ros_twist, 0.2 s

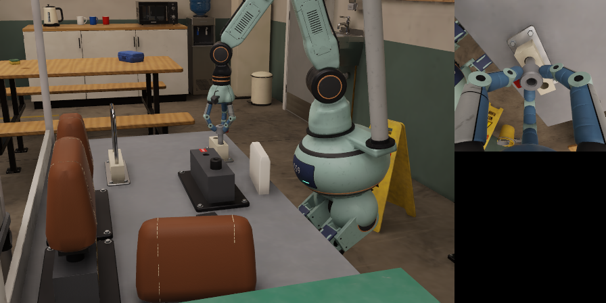R 297 -110 114, 0 -1 -100, 44 -90 1, 26, tips 0 -20 145, 19 11 146, -19 10 146. Base. Camera 853 1421 566, -34 -89 -31, -94 35 1

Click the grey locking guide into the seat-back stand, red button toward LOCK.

twist: {linear: {x: 0.032, y: 0.054, z: 0.171}, angular: {x: 0.00, y: -0.01, z: 0.54}}
gripper: {position: 0.011}
thumb: {thumb_x: 0.000, thumb_y: 0.000, thumb_z: 0.000}
index: {index_x: 0.000, index_y: 0.000, index_z: 0.000}
middle: {middle_x: 0.000, middle_y: 0.000, middle_z: 0.000}
cmd_vel: {linear: {x: 0.000, y: 0.000}, angular: {z: 0.00}}
